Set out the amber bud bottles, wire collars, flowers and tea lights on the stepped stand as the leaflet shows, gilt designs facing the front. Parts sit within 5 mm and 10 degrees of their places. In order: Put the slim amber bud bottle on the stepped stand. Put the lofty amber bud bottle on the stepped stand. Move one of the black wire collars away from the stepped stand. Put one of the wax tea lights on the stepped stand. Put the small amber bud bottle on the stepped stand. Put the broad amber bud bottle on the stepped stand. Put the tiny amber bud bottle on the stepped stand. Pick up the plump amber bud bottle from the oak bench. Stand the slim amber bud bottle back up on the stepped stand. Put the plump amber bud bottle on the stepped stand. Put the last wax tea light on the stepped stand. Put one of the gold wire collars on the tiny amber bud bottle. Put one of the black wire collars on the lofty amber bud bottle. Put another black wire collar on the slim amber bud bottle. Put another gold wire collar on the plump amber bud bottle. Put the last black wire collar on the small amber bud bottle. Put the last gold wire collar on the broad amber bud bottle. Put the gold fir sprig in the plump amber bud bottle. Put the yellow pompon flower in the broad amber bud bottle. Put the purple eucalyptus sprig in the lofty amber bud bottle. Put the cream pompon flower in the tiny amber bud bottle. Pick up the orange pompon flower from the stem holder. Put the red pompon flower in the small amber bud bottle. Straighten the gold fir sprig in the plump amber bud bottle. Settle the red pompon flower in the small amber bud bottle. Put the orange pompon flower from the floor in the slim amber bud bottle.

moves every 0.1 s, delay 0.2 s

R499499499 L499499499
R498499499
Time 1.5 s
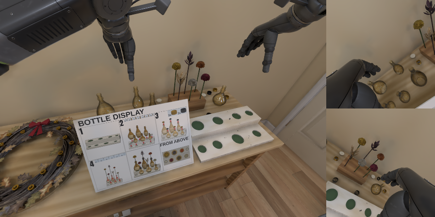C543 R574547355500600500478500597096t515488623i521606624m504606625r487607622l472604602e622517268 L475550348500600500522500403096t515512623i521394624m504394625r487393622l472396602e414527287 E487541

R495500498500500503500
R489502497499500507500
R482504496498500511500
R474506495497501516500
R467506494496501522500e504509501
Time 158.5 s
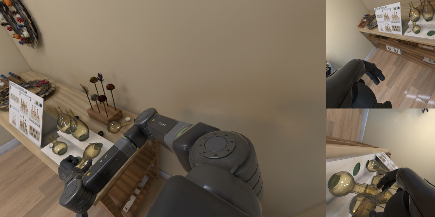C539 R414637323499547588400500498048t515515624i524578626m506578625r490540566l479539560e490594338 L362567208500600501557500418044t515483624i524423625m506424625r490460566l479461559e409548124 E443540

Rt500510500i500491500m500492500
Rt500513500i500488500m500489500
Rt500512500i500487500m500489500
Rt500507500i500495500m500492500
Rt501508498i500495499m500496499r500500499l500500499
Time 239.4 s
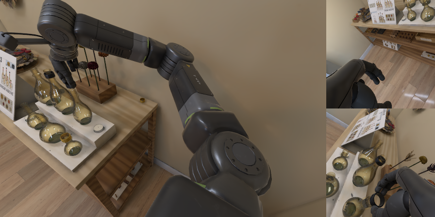C542 R423569350500600500429500570028t515524624i524566625m507568625r490542560l478540555e514545353 L371565202500600501557500418044t515483624i524423625m506424625r490460566l479461559e413557122 E443540

Rt501512497l501501498
Rt500509498m500494498r500500497l501501498
Rt500508498i499496499m500495499r500501497l500501498
Rt500507499
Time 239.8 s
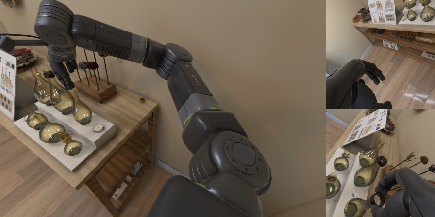C542 R422569350500600500429500570026t515526624i524566625m506568625r490542559l478541554e513545352 L371565202500600501557501418044t515483624i524423625m506424625r490460566l479461559e412557121 E443540

R502500500i500497500m500496499
R503500500t500507499
Rt500506499i500498500m500497499r500499501l501499500
Rt500504499i500499499r500499502l501499501
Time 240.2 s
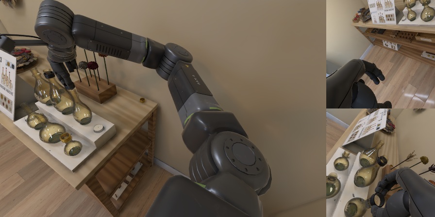C542 R422570350500600500429500570026t515525624i524566625m506567626r490543557l478542552e513545352 L371565202500600501557501418044t515483624i524423625m506424625r490460566l479461559e413557121 E443540

Rt500503499m500498499r500499503l501499502
Rr500499503l501499503
R501500500t500502499i499500500r500499503l500499503
R501505500t500506499i499498500m500497499
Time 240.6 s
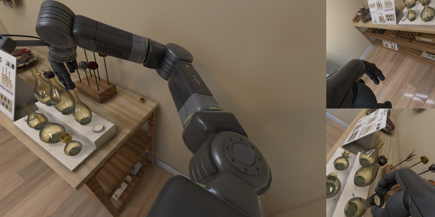C542 R423570350500600500429500570027t515525624i524566625m506568625r490542559l479541553e513546352 L371565202500600501557501418044t515483624i524423625m506424625r490460566l479461559e413557121 E443540

R500510500t501511498i499496500m500495499r500500499l500501500
R500514500t501516497i499493499m500493498r500501497l501501498
R501514500
R501514500t500511498i500494499m500494498r500501497l500501498e502504501
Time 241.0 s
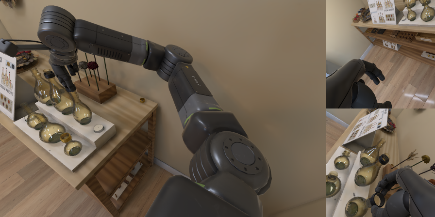C542 R422573350500600500429500570026t515526624i523567626m506568626r490541561l478540555e513547352 L371565202500600501557501418044t515483624i524423625m506424625r490460566l479461559e413557121 E443540

R501512500t500506499i500496499m500496499e503502501
R501507499t500502500i500499500m500498500r500500501l500500501
Rt500500499i499501500m500501500
R502500500t500499500i499502500m500501500
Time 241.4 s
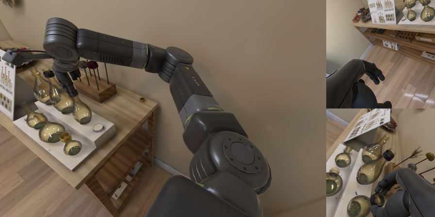C542 R422578350500600500429500570026t515526625i524566626m506568626r490542558l478541553e515548353 L371565202500600501557500418044t515483624i524423625m506424625r490460566l479461559e413557121 E443540

Rt500499500i500502500m500502500
Rt500498500i500503500m500503500
Rt500495500i500507500m500506500r500499501l500499501
Rt500494500i500508500m500506500r500500502l500499503
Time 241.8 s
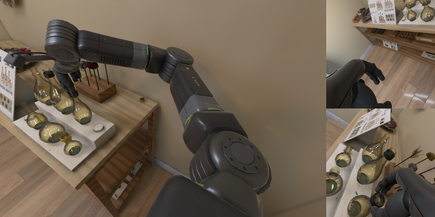C542 R422578350500600500429500570030t515524625i523568626m506570626r490542560l478541554e515548353 L371565202500600501557501418044t515483624i524423625m506424625r490460566l479461559e412557122 E443540

Rt500495500r500500502l501498503
Rr500500502l501499503
Rr500500502l501499502
Rm500500499r500500502l500500502
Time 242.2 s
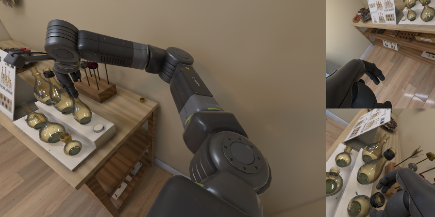C542 R422578350500600500429500570043t515518625i523576626m506576626r490541562l479539557e515548353 L371565202500600501557500418044t515483624i524423625m506424625r490460566l479461559e412557122 E443540

Rr500500502
hold
Rr500499502
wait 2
R501488500t500496500i500504499m500504500
R502478500500501500500
R506479504500505500500t500496500
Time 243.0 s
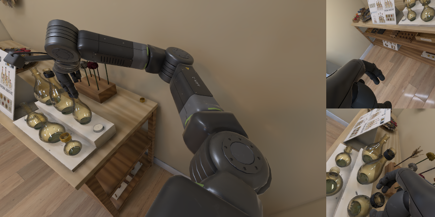C542 R422578350500600500429500570043t515518625i524577626m506576625r490540566l479539559e515548353 L371565202500600501557501418044t515483624i524423625m506424625r490460566l479461559e412557121 E443540

R511489510500510500500i500501500
R515501516500515500500
R518510519500518500500
R520515520500520500500
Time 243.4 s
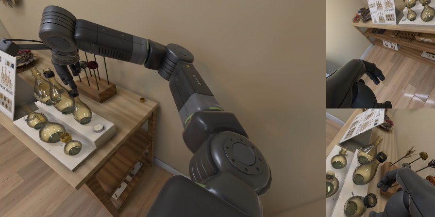C542 R424572352500600500434500575051t515514625i524580625m506580625r490540566l479539559e515546353 L371565202500600501557501418044t515483624i524423625m506424625r490460566l479461559e413557122 E443540

R521516520500520500500
R520515519500520500500
R519515519500520500500e506502501
R519516519500520500500
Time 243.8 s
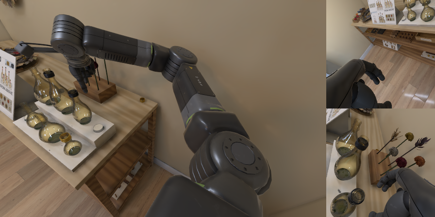C542 R432577359500600500456500590052t515513625i524580625m506580625r490540566l479539559e518548353 L371565202500600501557500418044t515483624i524423625m506424625r490460566l479461559e412557121 E443540

R520515520500520500500
R520516519500520500500
R520514520500520500500
R519515519500519499500
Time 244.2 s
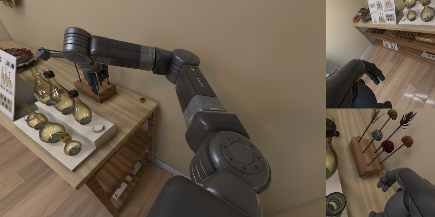C542 R439584367500600500483500599052t515513625i524580625m506580625r490540566l479539559e521550354 L371565202500600501557501418044t515483624i524423625m506424625r490460566l479461559e412557121 E443540

R519515519500519499500
R519516519501520500500
R520516520501520500500
R520515519500520500500
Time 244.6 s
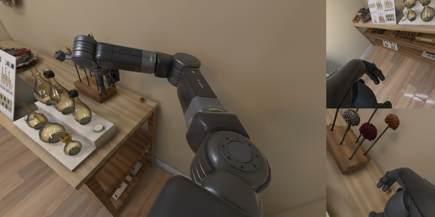C542 R446590375500600500510500599052t515513625i524580625m506580625r490540566l479539559e522553354 L371565202500600501557501418044t515483624i524423625m506424625r490460566l479461559e412557121 E443540

R520515519500520500500e501503500
R520515519500520500500
R519515519500519500500
R519515519500520500500
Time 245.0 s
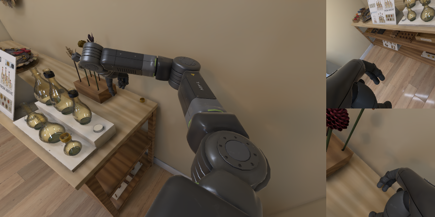C542 R454597383500600500538500592052t515513625i524580625m506580625r490540566l479539559e523555354 L371565202500600501557501418044t515483624i524423625m506424625r490460566l479461559e412557121 E443540

R519514519500520500500
R519515519500520500500
R519515519500519500500
R520516519501520500500
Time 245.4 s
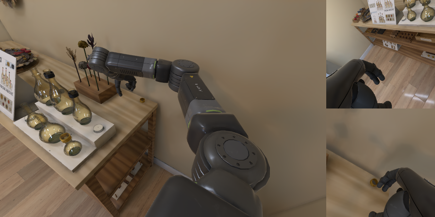C542 R462604391500600500563500578052t515513625i524580625m506580625r490540566l479539559e523558354 L371565202500600501557500418044t515483624i524423625m506424625r490460566l479461559e412557121 E443540

R520515519501520500500
R519515519500519500500
R519514519500519500500
R519514519500520500500
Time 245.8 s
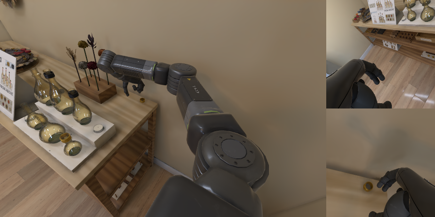C542 R469611399500600500582500558052t515513625i524580625m506580625r490540566l479539559e521561354 L371565202500600501557501418044t515483624i524423625m506424625r490460566l479461559e412557121 E443540

R517514517501518500500
R513516513501513500500e488503499
R508516508500508500500
R504510503500504500500
